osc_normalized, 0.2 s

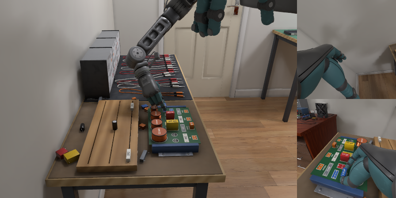R 284 -247 53, -45 20 -87, 42 91 0, 11, tips 15 28 124, 15 64 125, 7 45 63, -10 43 56. L 449 242 459, 0 0 -100, -100 0 0, 96, tips 15 12 123, 21 -106 124, 4 -106 125, -13 -107 122. Base. Camera 702 497 514, -38 -81 -45, -90 43 -1

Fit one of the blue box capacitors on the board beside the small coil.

[0.000, -0.001, -0.010, 0.000, 0.000, 0.000, 1.00, 0.000, 0.000, 0.000, 0.000, 0.000, 0.000, 0.000, 0.000, 0.000, 0.000, 0.000, 0.000, 0.000, 0.000, 0.000, 0.000, 0.000, 0.000, -1.00, 0.000, 0.000, 0.000, 0.000, 0.000, 0.000, 0.000, 0.000, 0.000, 0.000, 0.000, 0.000, 0.000, 0.000, 0.000]
